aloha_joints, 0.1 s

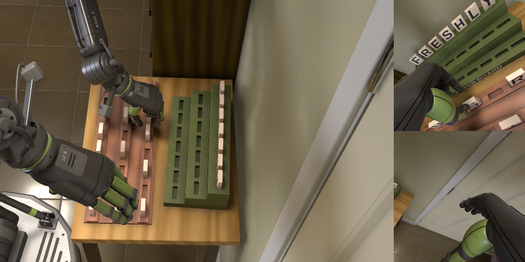R joints 106 46 -73 116 78 -98 67, 454 -157 489, 0 0 -100, 100 0 0, 96, tips 15 -12 123, 21 106 124, 4 106 125, -13 107 122, -28 104 102. L joints 66 56 -106 109 20 -56 93, 459 253 85, 1 0 -100, -99 -13 -1, 13, tips 15 -27 124, 15 -66 126, 6 -43 74, -10 -40 66, -21 -40 59. Torso joints 450. Base. Camera 614 -509 1235, -2 55 -83, 99 13 6
[1.155, 0.977, -1.846, 1.909, 0.344, -0.980, 1.616, 0.13, 0.015, -0.027, 0.124, 0.015, -0.066, 0.126, 0.006, -0.043, 0.074, -0.010, -0.040, 0.066, -0.021, -0.040, 0.059, 1.846, 0.798, -1.268, 2.026, 1.354, -1.710, 1.175, 1.00, 0.015, -0.012, 0.123, 0.021, 0.106, 0.124, 0.004, 0.106, 0.125, -0.013, 0.107, 0.122, -0.028, 0.104, 0.102, 0.450, 0.000, 0.000, 0.000]

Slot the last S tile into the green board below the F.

[1.124, 0.972, -1.847, 1.887, 0.311, -0.963, 1.633, 0.13, 0.015, -0.028, 0.124, 0.015, -0.066, 0.126, 0.006, -0.043, 0.074, -0.010, -0.040, 0.065, -0.022, -0.040, 0.059, 1.846, 0.798, -1.268, 2.026, 1.354, -1.710, 1.174, 1.00, 0.015, -0.012, 0.123, 0.021, 0.106, 0.124, 0.004, 0.106, 0.125, -0.013, 0.107, 0.122, -0.028, 0.104, 0.102, 0.450, 0.000, 0.000, 0.000]
